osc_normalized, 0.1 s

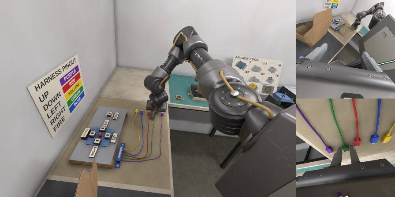R 8 -663 839, -25 -41 -88, 85 -52 0, 24. L 343 80 1181, -23 -87 -44, -95 10 30, 110. Base. Camera 390 -134 1418, -42 -69 -60, -89 45 10

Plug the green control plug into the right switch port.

[0.000, 0.000, 0.000, 0.000, 0.000, 0.000, 0.57, 0.000, 0.000, 0.000, 0.000, 0.000, 0.000, -1.00, 0.000, 0.000, 0.000]
